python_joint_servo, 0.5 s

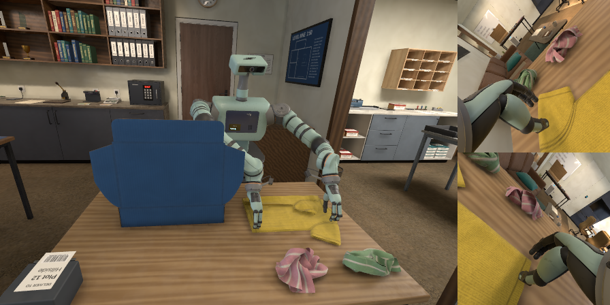R joints 99 22 -110 63 -129 56 -106, 644 -24 32, 0 1 -100, 99 -11 -1, 36, tips 13 15 104, 18 64 105, 4 63 105. L joints 60 42 -37 72 64 -78 54, 672 250 75, -1 0 -100, -100 0 1, 36, tips 13 -15 104, 18 -64 106, 3 -63 105. Torso joints 227. Base. Camera 1314 -241 566, -93 14 -35, 13 99 5
right.servo_j([1.731, 0.377, -1.921, 1.099, -2.248, 0.973, -1.844])
right.gripper.move(0.036)
right.move_thumb(0.013, 0.015, 0.104)
right.move_index(0.018, 0.064, 0.105)
right.move_middle(0.004, 0.063, 0.105)
left.servo_j([1.046, 0.731, -0.642, 1.248, 1.113, -1.366, 0.948])
left.gripper.move(0.036)
left.move_thumb(0.013, -0.015, 0.104)
left.move_index(0.018, -0.064, 0.106)
left.move_middle(0.003, -0.063, 0.105)
torso.move(0.227)
base.move(0.000, 0.000, 0.000)

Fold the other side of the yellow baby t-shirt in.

right.servo_j([1.711, 0.372, -1.926, 1.090, -2.263, 0.941, -1.850])
right.move_middle(0.004, 0.064, 0.105)
left.servo_j([1.147, 0.599, -0.665, 0.894, 1.058, -1.168, 0.740])
left.move_middle(0.004, -0.064, 0.105)
